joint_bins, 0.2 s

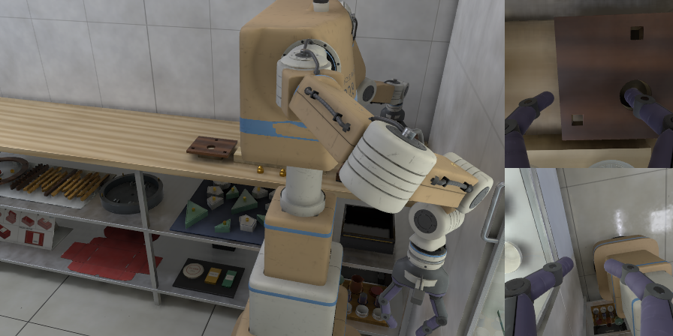R joints 90 65 -118 120 -72 -15 -25, 262 -421 178, -4 -11 -99, -98 21 2, 33, tips 0 -25 146, 0 25 146. L joints 16 24 47 54 18 -70 111, 253 699 49, 0 26 -97, 100 1 0, 78, tips 0 48 146, 0 -47 147. Torso joints 645. Base. Camera 130 -1044 838, -22 84 -49, 97 25 0

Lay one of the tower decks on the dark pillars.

128 128 128 128 128 128 128 67 128 128 128 128 128 128 129 128 128 125 127 130 128 158 128 128 128 128 128 128 128 128 128 128
